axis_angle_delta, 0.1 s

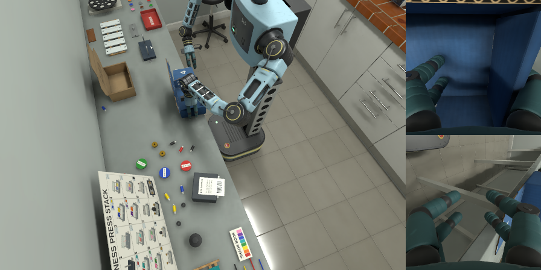R 279 -270 828, 9 78 -62, 7 61 79, 34, tips 18 -26 131, 19 25 131, -19 25 131, -19 -26 131. L 398 83 878, 1 3 -100, 12 99 3, 79, tips 19 47 131, 19 -48 131, -19 -48 131, -19 48 131. Base. Camera 547 744 1883, -14 -43 -89, -94 34 -2

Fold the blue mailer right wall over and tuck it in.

right position: 0.4 2.1 1.5; rotation: -0.70 0.49 -0.52 0.1; gripper: 3.5; index: 0.0 0.1 0.0; middle: 0.0 0.0 -0.1; ring: 0.0 0.1 0.0
left position: 0.0 0.0 -0.7; rotation: 0.98 -0.22 0.03 1.2; gripper: 8.0; thumb: 0.0 0.0 0.0; index: 0.0 -0.2 0.1; middle: 0.0 0.0 0.0; ring: 0.0 -0.1 0.0
